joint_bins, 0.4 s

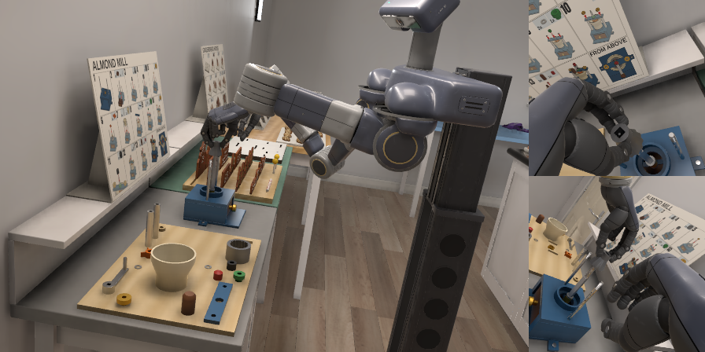R joints 58 48 -28 84 98 -102 -58, 471 -283 216, 22 48 -85, 31 79 53, 20, tips 15 30 124, 21 64 125, 4 64 125, -12 65 122, -28 67 109. L joints -5 102 -93 82 60 -87 105, 515 -119 220, 12 -16 -98, -97 -24 -7, 16, tips 14 -31 124, 24 -62 125, 6 -61 125, -10 -43 56, -22 -42 51. Torso joints 588. Base. Camera 272 1210 549, 7 -95 -29, -99 -11 13

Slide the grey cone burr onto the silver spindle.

128 128 128 128 128 128 128 52 128 128 128 128 128 128 128 128 128 128 128 128 128 128 128 134 126 130 133 126 133 132 3 128 128 128 128 128 128 128 128 128 128 128 128 128 128 128 128 128 128 128
